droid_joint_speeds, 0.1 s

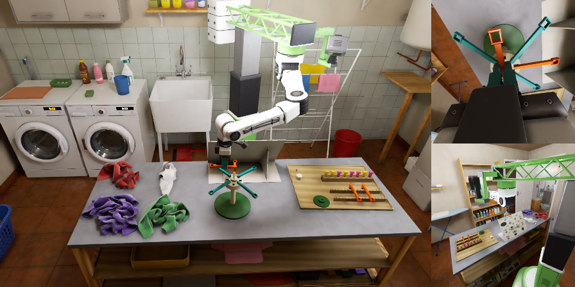R joints 26 88 100 69 -92 -80 23, 586 -516 265, 0 0 -100, -87 49 0, 9. Torso joints 587. Base. Camera 1477 -1005 1074, -74 37 -56, 44 90 0

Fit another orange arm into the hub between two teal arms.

[0.28, -0.13, 0.00, -0.32, 0.08, 0.02, 0.06, 1.00, 0.000, 0.000, 0.000, 0.00]
